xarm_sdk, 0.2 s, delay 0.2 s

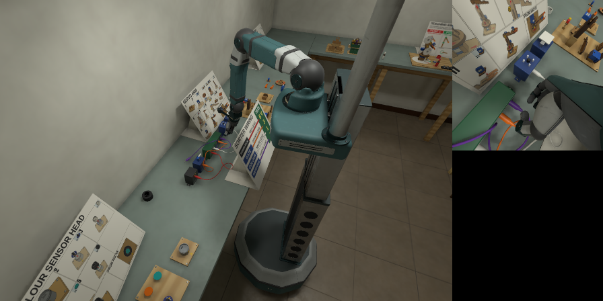R 421 -243 65, 26 48 -84, -7 -86 -51, 11, tips 17 28 106, 17 66 108, 6 44 74. Base. Camera 119 848 1043, 19 -69 -70, -96 -27 0
arm.set_servo_cartesian([420.9, -242.8, 64.8, -148.6, -10.9, -11.2])
arm.set_gripper_position(100)
arm.move_thumb(17.3, 28.3, 106.2)
arm.move_index(17.5, 65.6, 107.7)
arm.move_middle(6.4, 43.6, 74.0)
base.move(0.0, 0.0, 0.0)

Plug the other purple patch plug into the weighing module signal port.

arm.set_servo_cartesian([415.9, -242.1, 71.8, -148.6, -10.9, -11.5])
arm.set_gripper_position(104)
arm.move_thumb(17.3, 28.2, 106.2)
arm.move_index(16.9, 65.5, 107.7)
arm.move_middle(6.3, 43.4, 74.4)
